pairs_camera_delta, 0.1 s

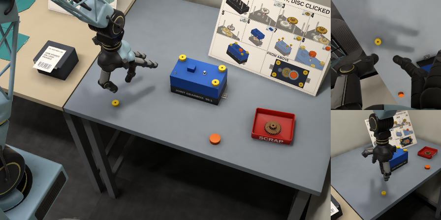R -150 -94 1541, 7 59 81, 75 -56 35, 36, tips 0 -31 176, 30 123 159, 0 28 178, -30 125 157. Base. Camera 1291, -6 -59 -80

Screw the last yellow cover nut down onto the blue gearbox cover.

position x=-25 y=+26 z=+28 rotation rx=-1.4 ry=-11.9 rz=-15.4 grip=-1 thumb thumb_x=+0 thumb_y=+1 thumb_z=+0 index index_x=+0 index_y=+2 index_z=-2 middle middle_x=+0 middle_y=+0 middle_z=+0 ring ring_x=+0 ring_y=+0 ring_z=+0 | base forward=+0 left=+0 turn_left=+0.0
